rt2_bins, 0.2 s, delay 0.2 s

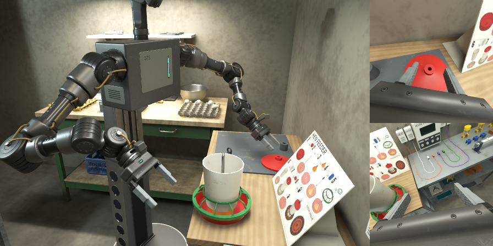R 459 -395 248, 78 12 -62, 16 -99 0, 110. L 567 385 106, 81 -9 -58, -11 -99 0, 64. Base. Camera 882 -897 713, -52 77 -36, 83 56 -1

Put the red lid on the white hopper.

0 128 128 128 128 128 128 0 128 128 128 128 128 128 107 128 128 128
